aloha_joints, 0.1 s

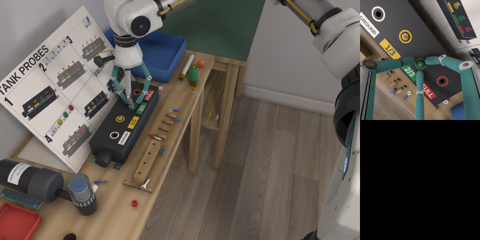R joints 115 38 -111 100 106 -75 118, 631 -157 75, -2 8 -100, 48 -87 -8, 24, tips 0 -18 199, 16 9 199, -16 9 199. Torso joints 260. Base. Camera 204 397 741, 29 -61 -73, -90 -44 1
[2.005, 0.670, -1.940, 1.738, 1.851, -1.312, 2.057, 0.14, 0.000, -0.018, 0.199, 0.016, 0.009, 0.199, -0.016, 0.009, 0.199, 0.260, 0.000, 0.000, 0.000]

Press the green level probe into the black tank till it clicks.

[2.035, 0.630, -1.981, 1.760, 1.812, -1.325, 2.114, 0.14, 0.000, -0.019, 0.199, 0.016, 0.009, 0.199, -0.016, 0.009, 0.199, 0.260, 0.000, 0.000, 0.000]
